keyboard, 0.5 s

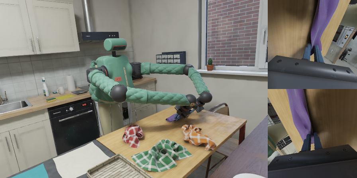R 290 552 1237, -36 82 45, 51 58 -64, 12. L 426 549 1352, -43 72 54, -45 -69 56, 13. Base. Camera 707, -2 23 97, 100 8 0

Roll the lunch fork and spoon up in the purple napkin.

R> d5 r11 s7 z4 L> d7 r10 s9 z3
